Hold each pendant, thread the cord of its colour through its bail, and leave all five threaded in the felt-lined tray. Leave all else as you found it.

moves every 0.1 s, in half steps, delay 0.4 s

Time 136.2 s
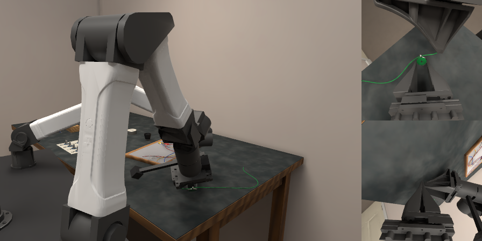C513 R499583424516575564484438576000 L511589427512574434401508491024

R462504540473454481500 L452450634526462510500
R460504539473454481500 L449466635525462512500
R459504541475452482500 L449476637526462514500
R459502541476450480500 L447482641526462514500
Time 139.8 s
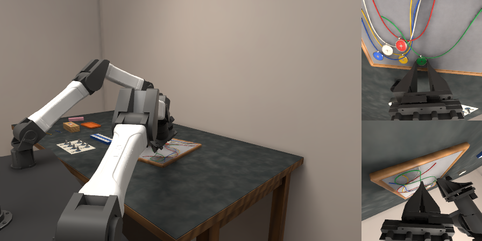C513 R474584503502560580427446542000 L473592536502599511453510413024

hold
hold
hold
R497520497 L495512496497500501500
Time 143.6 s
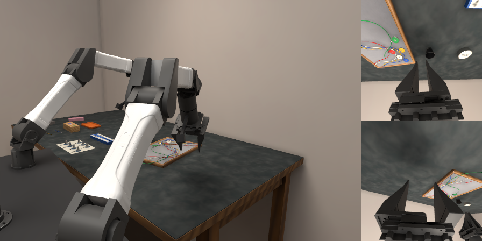C513 R510570467515585550404500529059 L461570547526592530426499568015

L508530357492552518500
L509536359492552518500
L508552361492550518500
L508564372492548518500
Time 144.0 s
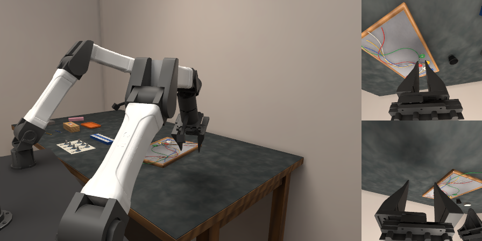C513 R510570467515585550404500529059 L464572524523596517450497587015

L506556391493540515500
L505546417494530513500
L503534446496518509500
hold
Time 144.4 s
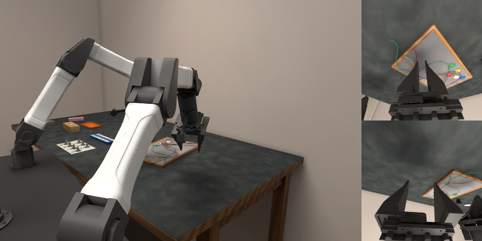C513 R510570467515585550404500529059 L466580500514599505478498598015

L494520484498506505500
hold
L494516495
L496520498501502503500
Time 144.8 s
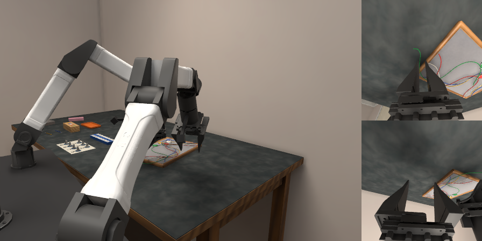C513 R510570467515585550404500529059 L468586485509600501496500600015

L495528502501500503500
L494540504
L494546504500502504500
L495546502
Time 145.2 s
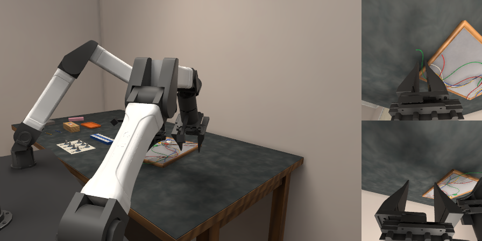C513 R510570467515585550404500529059 L467587484508600500498500600015

L495540502
L494530504501500503500
hold
hold
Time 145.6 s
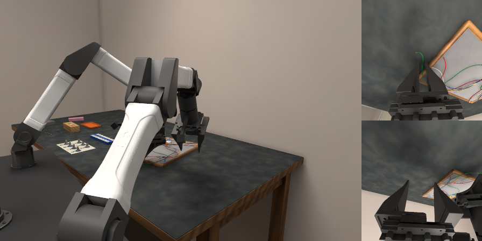C513 R510570467515585550404500529059 L467591484507600500498500600015

hold
L491514500500500504491
hold
L492512503
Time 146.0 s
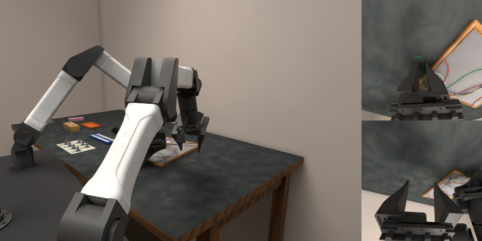C513 R510570467515585550404500529059 L467595484507600501498500600015

L492510503501500503497
hold
L493512501501500503506
hold
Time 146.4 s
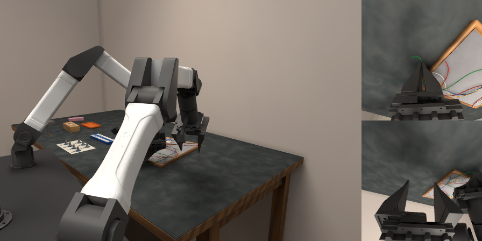C513 R510570467515585550404500529059 L467595484507600500498500600003

hold
hold
hold
L497506503501500503495
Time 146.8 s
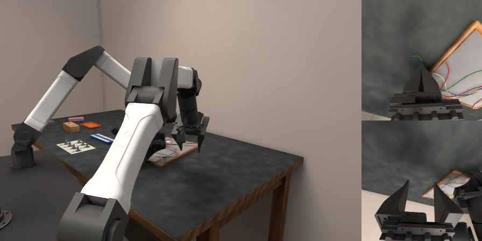C513 R510570467515585550404500529059 L467595484507600500498500600002

L498502504
L500490504502500501500
L506470507503500497500
L507458510
L510450507
L510456507
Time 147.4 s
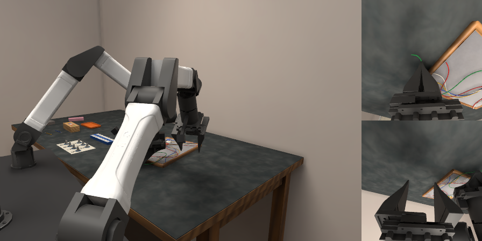C513 R510570467515585550404500529059 L467595484507600500498500600000

hold
hold
hold
L503486512501510498500
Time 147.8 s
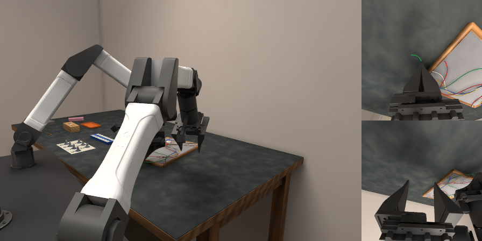C513 R510570467515585550404500529059 L466592484506600500498500600000

L500488524500522500500
L496490551500544500500
L494492576498566499500
L494500596497582501500
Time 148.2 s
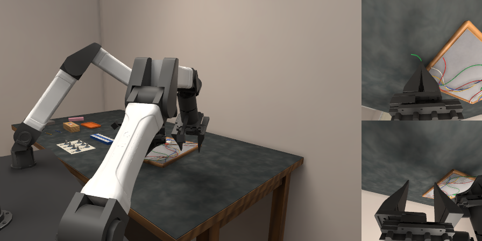C513 R510570467515585550404500529059 L467590484507600500498500600000

L495512597497586501500
L498526581497572501500
L499534559498554499500
L496534533498530499500
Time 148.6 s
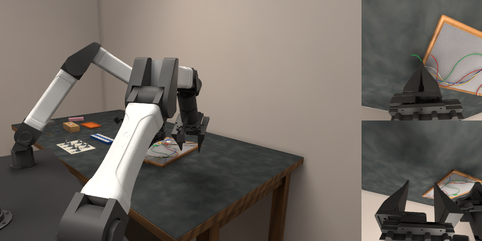C513 R510570467515585550404500529059 L466588493507600499527499596000

L495530515498514499500
L494524504497504501500
hold
hold
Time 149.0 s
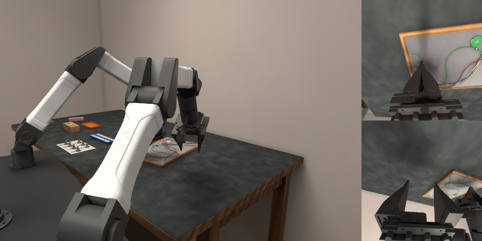C513 R510570467515585550404500529059 L466591506506600496563500578000

hold
R502492496 L495508498500500500510
R500496500500500500500 L497502497501500498512
L499498497
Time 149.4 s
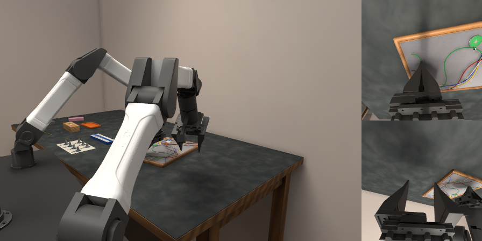C513 R510570467515585550404500529059 L466593507506600496565499576000

hold
hold
L498496499501500498510
hold
L500496500501500498514
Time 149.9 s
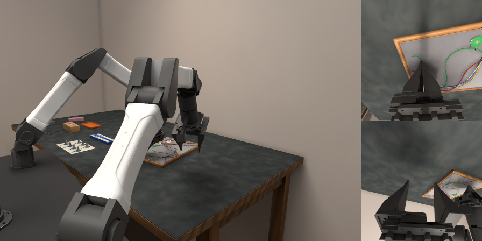C513 R509571467515585550404500529059 L466593507507600496566498575010

L500496500
L495496498497498501516
hold
hold
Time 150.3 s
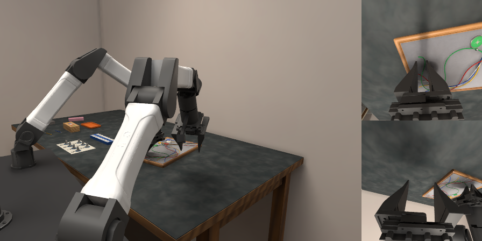C513 R509570467515585550404500529059 L466593507507600496566498575022

hold
L497494497
L499480497501500498500
L503462499
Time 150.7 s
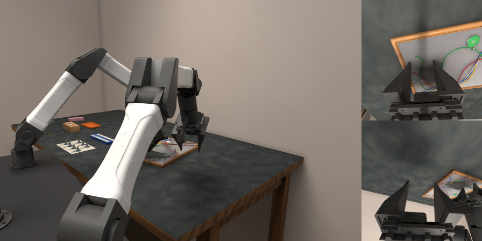C513 R509570467515585550404500529059 L466593508508600497566497575052

L498442504502494496500
L495428506502486495500
L480416511503466493500
L461412518504442491508
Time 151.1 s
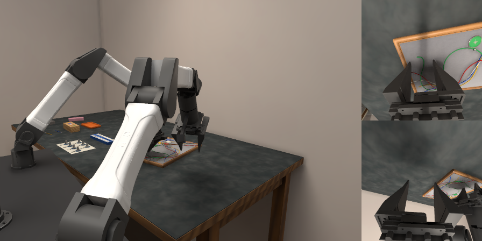C513 R509570467515585550404500529059 L466592507507600497566498575052

L447416524507422485500
L439424527508410482500
L432438524506404481500
L428452522504402482500
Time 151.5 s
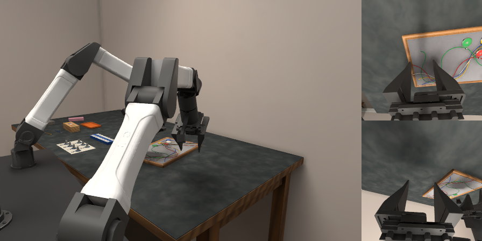C513 R509570467515585550404500529059 L463583508508600498557497582054

L427464520503400479500
L425474519504400477500
L428486518504402476500
L430496519503406475500
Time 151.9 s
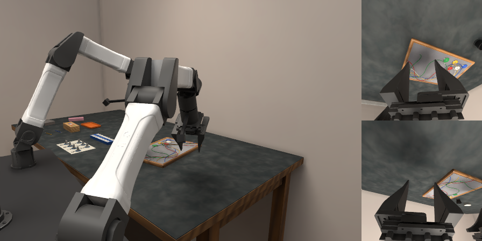C513 R509570467515585550404500529059 L453571512516598508507491599060

L442506517502418477500
L454508514502436481500
L472506509503462488500
L484500506502480495500
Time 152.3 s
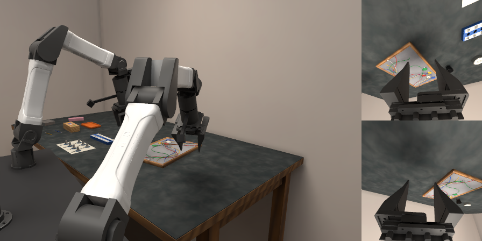C513 R509570467515585550404500529059 L441568515520596520450493586060

L491498505
hold
hold
hold
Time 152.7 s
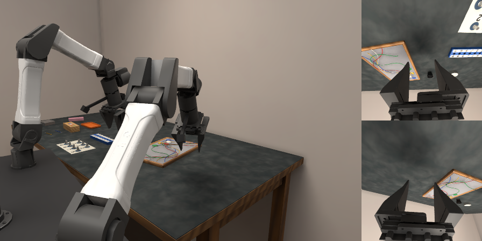C513 R509570467515585550404500529059 L434569517522594527424499565060

hold
hold
hold
hold
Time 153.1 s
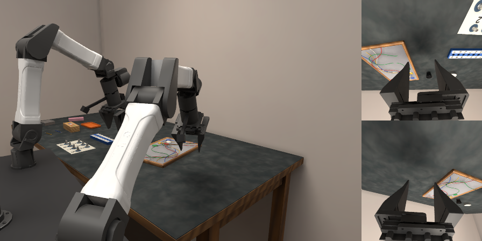C513 R509570467515585550404500529059 L434569517521594527423499564060

hold
hold
hold
hold
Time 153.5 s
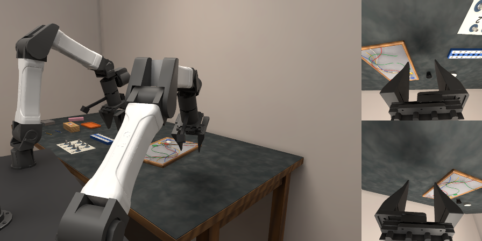C513 R509570467515585550404500529059 L434569517521594527423499564060

done
